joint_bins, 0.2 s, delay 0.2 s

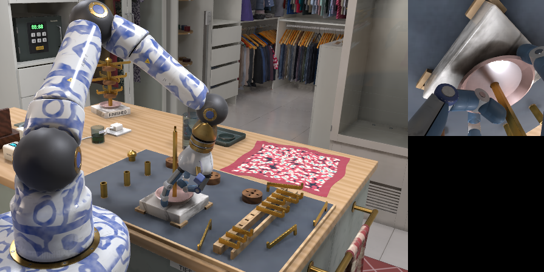R joints 144 -49 117 120 64 66 -165, 433 -28 51, -4 26 -96, -16 95 26, 79, tips 0 23 107, 54 27 148, -53 27 149. Torso joints 592. Base. Camera -376 -604 572, 79 51 -34, 55 -83 3

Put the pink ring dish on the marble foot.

128 128 128 128 128 128 128 174 128 128 128 131 130 128 125 130 128 128 128 128 128
